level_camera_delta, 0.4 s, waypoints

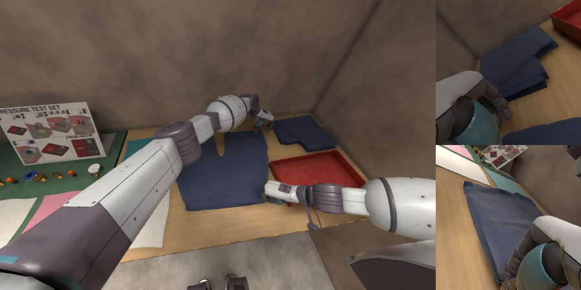R 210 663 239, -14 99 9, -81 -17 56, 0, tips 17 47 153, 25 63 155, 9 55 78. L 274 648 654, 3 100 0, -94 3 -35, 56, tips 22 -19 153, 30 -96 154, 5 -96 155. Base. Camera 696, 0 77 64, 100 0 0

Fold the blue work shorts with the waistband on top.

R501499500501501500500t507531487i506470485m500500500 L502516498500500500501t500501500i500499500 B500500500
